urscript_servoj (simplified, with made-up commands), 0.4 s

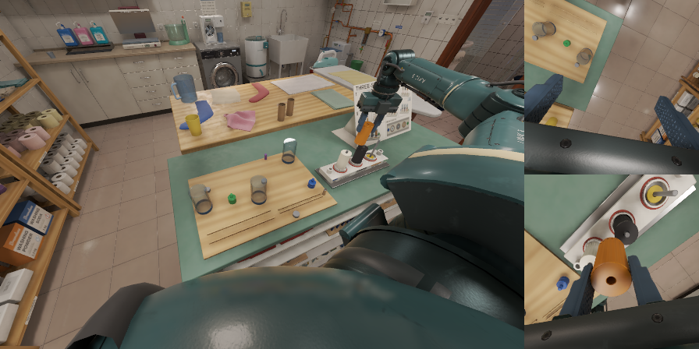R joints 92 86 -90 62 -92 93 15, 353 -682 215, 0 -1 -100, -64 -77 1, 39. L joints 149 3 -120 56 151 -107 47, 416 29 569, 0 0 -100, 0 100 0, 110. Torso joints 494. Base. Head -34 46. Camera 96 -46 563, 57 -39 -72, -57 -82 0
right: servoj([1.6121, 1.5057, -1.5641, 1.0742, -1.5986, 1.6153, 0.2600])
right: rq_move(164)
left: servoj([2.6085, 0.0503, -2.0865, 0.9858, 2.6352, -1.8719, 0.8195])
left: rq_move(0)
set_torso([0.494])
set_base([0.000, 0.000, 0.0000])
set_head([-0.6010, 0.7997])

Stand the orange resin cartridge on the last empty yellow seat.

right: servoj([1.6122, 1.5060, -1.5639, 1.0730, -1.5983, 1.6152, 0.2586])
right: rq_move(180)
left: servoj([2.6092, 0.0494, -2.0861, 0.9858, 2.6356, -1.8720, 0.8204])
set_base([-0.006, -0.028, 0.0000])
set_head([-0.5982, 0.7970])
